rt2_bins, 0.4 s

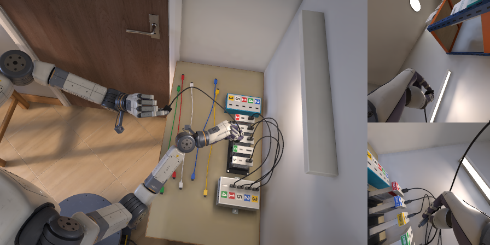R 679 -506 971, 28 -82 -50, 76 -13 63, 0, tips 6 47 122, 22 45 124, 10 54 128, -10 43 56, -22 41 51. L 535 -257 1186, 46 -89 3, 51 24 -82, 0, tips 15 -40 124, 16 -60 125, 7 -45 63, -10 -43 56, -22 -42 51. Base. Camera 207 -480 2000, 37 17 -91, 50 -86 4

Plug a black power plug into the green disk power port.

0 140 182 115 135 146 123 255 129 131 126 128 126 127 128 126 127 128 128 128 128 128 128 144 128 159 116 191 119 255 128 128 128 128 128 128 128 128 128 128 128 128 128 128 128 128 128 128
